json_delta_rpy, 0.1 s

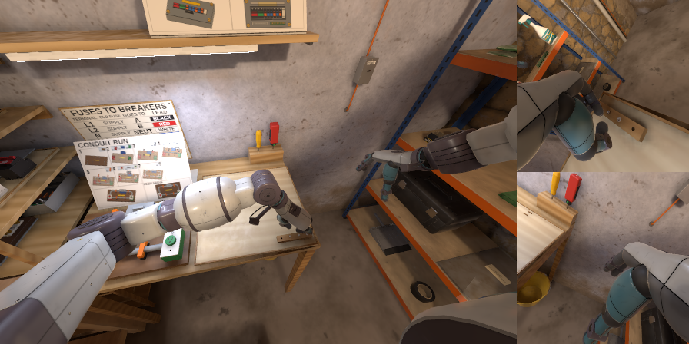R 500 -480 1062, 0 0 -100, 100 0 0, 119, tips 21 -14 152, 30 130 154, 6 130 155. L 432 -186 911, 18 -10 -98, 48 88 0, 4, tips 24 -40 133, 26 -76 135, 9 -54 92. Base. Head -8 45. Camera 138 -10 1528, 70 -10 -71, -14 -99 0

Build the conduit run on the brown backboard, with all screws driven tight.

{"left": {"position": {"x": -3.4, "y": 2.0, "z": -3.0}}}
